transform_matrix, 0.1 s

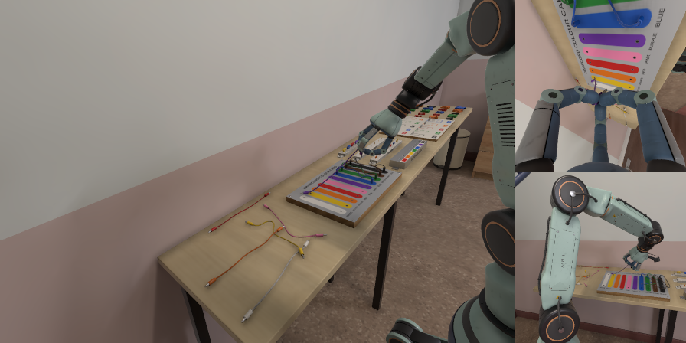R 385 -212 159, 47 34 -81, -77 60 -20, 4, tips 0 -11 133, 5 3 131, -10 6 133. Base. Camera 53 584 495, 66 -62 -42, -72 -69 -9
matrix: -0.419 -0.774 0.474 0.385 -0.723 0.601 0.341 -0.212 -0.549 -0.200 -0.812 0.159; gripper: 0.004; thumb: 0.000 -0.011 0.133; index: 0.005 0.003 0.131; middle: -0.010 0.006 0.133
base: 0.000 0.000 0.000

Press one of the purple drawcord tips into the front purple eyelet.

matrix: -0.429 -0.758 0.491 0.360 -0.703 0.622 0.345 -0.237 -0.567 -0.197 -0.800 0.114; gripper: 0.000; thumb: 0.000 -0.001 0.126; index: 0.005 0.002 0.132; middle: -0.001 -0.003 0.124
